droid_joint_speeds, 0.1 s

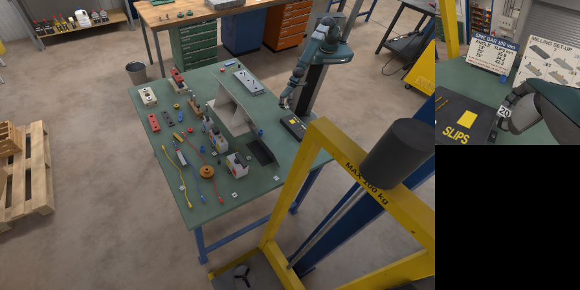R joints 43 49 85 2 38, 605 -457 114, 40 13 -91, 31 -95 0, 23, tips 15 27 124, 21 65 125, 4 65 126. Torso joints 719. Base. Camera 1825 -1012 1226, -63 4 -77, 7 100 0

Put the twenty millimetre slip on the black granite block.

[-0.17, 0.15, -0.15, -0.05, 0.03, 0.92, 0.000, 0.000, 0.000, 0.000, 0.000, 0.000, 0.000, 0.000, 0.000, 0.000, 0.000, 0.000, 0.00]
